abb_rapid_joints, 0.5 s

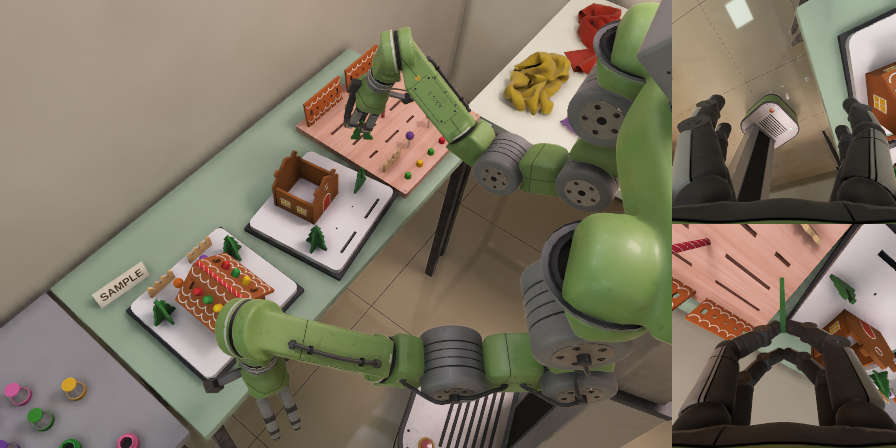R joints 13 -10 61 75 131 135 5, 552 -300 148, 35 -6 -94, -34 92 -18, 0, tips 18 -9 146, 18 8 146, -18 5 146, -18 -6 145. L joints 20 -19 86 50 109 160 -133, 461 337 135, 0 0 -100, 74 -67 0, 126, tips 18 74 147, 18 -74 147, -18 -74 147, -18 74 147. Torso joints 726. Base. Camera 236 586 1100, 21 -52 -83, -92 -38 0
T_ROB_R: MoveAbsJ [13.0,-9.6,61.3,75.3,130.9,135.0,5.3], vmax, fine, tool0;
T_ROB_R: g_MoveTo 0.5;
T_ROB_R: Set_thumb [18.2,-8.7,145.9];
T_ROB_R: Set_index [18.4,7.8,146.2];
T_ROB_R: Set_middle [-18.4,4.6,145.6];
T_ROB_R: Set_ring [-18.4,-5.9,145.5];
T_ROB_L: MoveAbsJ [20.3,-18.7,86.0,49.8,109.3,160.3,-133.4], vmax, fine, tool0;
T_ROB_L: g_MoveTo 126.1;
T_ROB_L: Set_thumb [18.4,74.0,146.6];
T_ROB_L: Set_index [18.4,-74.1,146.5];
T_ROB_L: Set_middle [-18.4,-74.1,146.5];
T_ROB_L: Set_ring [-18.4,74.1,146.5];
Set_torso [725.7];
Set_base [0.0,0.0,0.0];

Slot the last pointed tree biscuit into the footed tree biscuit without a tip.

T_ROB_R: MoveAbsJ [-5.7,-22.5,57.5,97.1,115.2,131.7,43.2], vmax, fine, tool0;
T_ROB_R: g_MoveTo 0.0;
T_ROB_R: Set_thumb [18.2,4.3,139.4];
T_ROB_R: Set_index [18.4,-11.4,136.5];
T_ROB_R: Set_middle [-18.4,-13.0,135.8];
T_ROB_R: Set_ring [-18.4,11.2,136.4];
T_ROB_L: MoveAbsJ [20.3,-18.5,85.8,49.8,109.3,160.3,-133.3], vmax, fine, tool0;
